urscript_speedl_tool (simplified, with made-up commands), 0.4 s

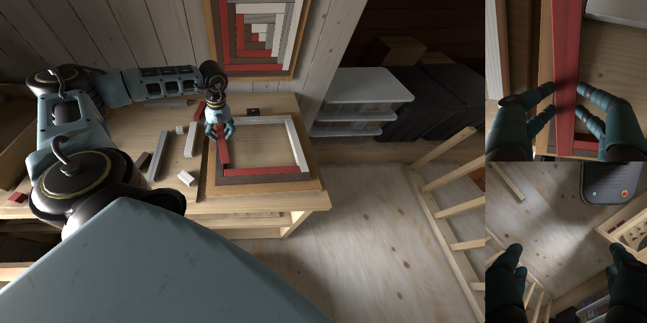R 435 342 -84, 0 100 0, -79 0 61, 112, tips 19 -66 131, 19 66 131, -19 66 131, -19 -66 131. L -82 471 453, -1 100 0, 98 1 20, 24, tips 18 20 130, 19 -21 130, -19 -21 131, -19 20 131. Base. Head 38 55. Camera 551, 0 82 57, 100 0 0

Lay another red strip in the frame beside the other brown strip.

right: speedl(in_tool([0.000, 0.000, 0.000, 0.00, 0.00, 0.00]), a=5)
right: rq_move(0)
right: set_thumb([0.000, 0.000, 0.000])
right: set_index([0.000, 0.000, 0.000])
right: set_middle([0.000, 0.000, 0.000])
right: set_ring([0.000, 0.000, 0.000])
left: speedl(in_tool([-0.020, 0.069, 0.005, -0.01, 0.02, 0.23]), a=5)
left: rq_move(234)
left: set_thumb([0.000, 0.000, 0.000])
left: set_index([0.000, 0.000, 0.000])
left: set_middle([0.000, 0.000, 0.000])
left: set_ring([0.000, 0.000, 0.000])
set_base([0.000, 0.000, 0.000])
set_head([0.00, 0.00])
